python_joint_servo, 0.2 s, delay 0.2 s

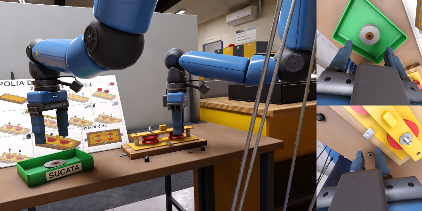R joints -16 -4 107 0 -103 -12, 398 -122 74, 0 0 -100, 48 -88 0, 25. L joints -1 24 76 0 -100 23, 579 206 103, 0 0 -100, 37 -93 0, 70. Torso joints 764. Base. Camera -65 460 245, 68 -72 -12, -73 -68 -5
right.servo_j([-0.285, -0.069, 1.864, 0.004, -1.789, -0.218])
right.gripper.move(0.025)
left.servo_j([-0.021, 0.417, 1.319, -0.001, -1.740, 0.395])
left.gripper.move(0.070)
torso.move(0.764)
base.move(0.000, 0.000, 0.000)

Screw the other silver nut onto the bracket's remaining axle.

right.servo_j([-0.273, -0.165, 1.891, 0.000, -1.725, -0.840])
left.servo_j([-0.020, 0.418, 1.317, -0.001, -1.739, 0.395])
